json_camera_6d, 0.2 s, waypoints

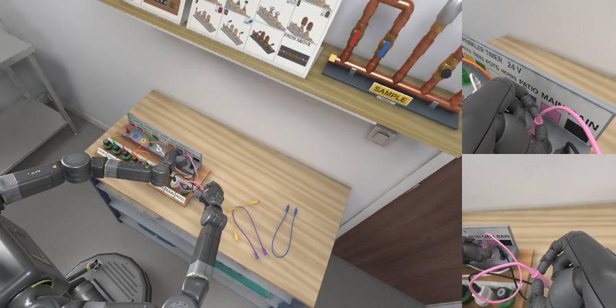R -118 147 1098, -61 0 79, 63 -61 49, 1, tips 18 34 106, 19 56 108, 7 45 63, -10 43 56, -22 42 50. L -222 24 1281, 50 16 85, 42 81 -40, 1, tips 19 -34 106, 19 -56 108, 7 -45 62, -10 -43 56, -22 -42 51. Base. Camera 2035, 10 -55 -83
{"right": {"position": [-0.118, 0.147, 1.098], "rotation": [-0.481, -0.796, -0.368, 0.630, -0.605, 0.487], "gripper": 0.001, "thumb": [0.018, 0.034, 0.106], "index": [0.019, 0.056, 0.108], "middle": [0.007, 0.045, 0.063], "ring": [-0.010, 0.043, 0.056], "little": [-0.022, 0.042, 0.050]}, "left": {"position": [-0.222, 0.024, 1.281], "rotation": [0.755, -0.560, -0.341, 0.423, 0.814, -0.398], "gripper": 0.001, "thumb": [0.019, -0.034, 0.106], "index": [0.019, -0.056, 0.108], "middle": [0.007, -0.045, 0.062], "ring": [-0.010, -0.043, 0.056], "little": [-0.022, -0.042, 0.051]}, "base": [0.000, 0.000, 0.000]}

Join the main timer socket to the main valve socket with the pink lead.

{"right": {"position": [-0.118, 0.147, 1.098], "rotation": [-0.481, -0.796, -0.368, 0.630, -0.605, 0.487], "gripper": 0.000, "thumb": [0.019, 0.039, 0.104], "index": [0.020, 0.050, 0.105], "middle": [0.007, 0.045, 0.062], "ring": [-0.010, 0.043, 0.055], "little": [-0.022, 0.042, 0.050]}, "left": {"position": [-0.221, 0.024, 1.282], "rotation": [0.754, -0.555, -0.353, 0.422, 0.820, -0.387], "gripper": 0.000, "thumb": [0.020, -0.045, 0.101], "index": [0.022, -0.045, 0.101], "middle": [0.007, -0.045, 0.062], "ring": [-0.011, -0.043, 0.056], "little": [-0.021, -0.041, 0.051]}, "base": [0.000, 0.000, 0.000]}
